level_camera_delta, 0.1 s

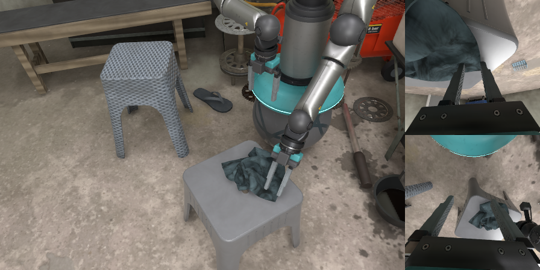R 147 675 807, 0 100 0, 72 0 -69, 80. L 158 842 538, -32 84 -43, 81 1 -59, 33. Camera 1158, -6 73 68, 100 8 0

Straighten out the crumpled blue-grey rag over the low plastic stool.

R500500500 L501501500501500500490
